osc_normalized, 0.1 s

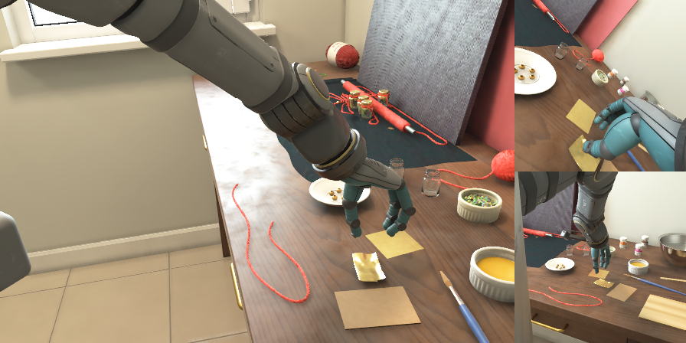R 477 -378 799, 0 0 -100, 69 -73 0, 31, tips 13 18 105, 18 62 106, 4 61 105. Camera 1 -543 1135, 72 53 -45, 56 -82 -6

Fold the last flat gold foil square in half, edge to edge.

[0.067, -0.022, -0.010, 0.001, 0.001, 0.050, -0.07, 0.000, 0.000, 0.000, 0.000, 0.000, 0.000, 0.000, 0.000, 0.000]
